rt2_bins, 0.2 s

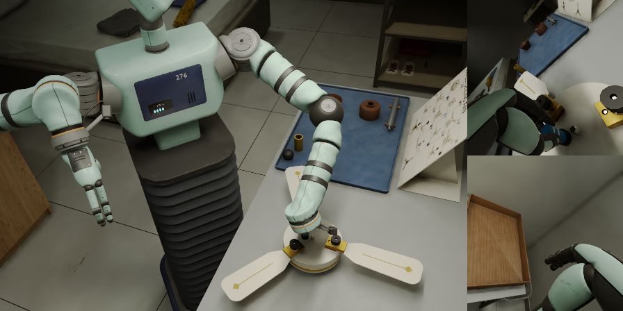R 471 -240 1336, 0 0 -100, 100 0 0, 81, tips 13 -10 103, 18 89 104, 3 90 105. L 413 238 909, -1 -2 -100, 86 -52 0, 8, tips 13 -30 104, 17 -50 105, 3 -50 104. Base. Camera 1104 -167 1938, -71 22 -67, 38 92 -10

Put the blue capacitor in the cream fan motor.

0 128 128 128 128 128 128 0 128 128 128 128 128 128 128 128 128 127 128 127 128 128 128 255 128 128 128 128 128 128 128 128 128 128 128 128
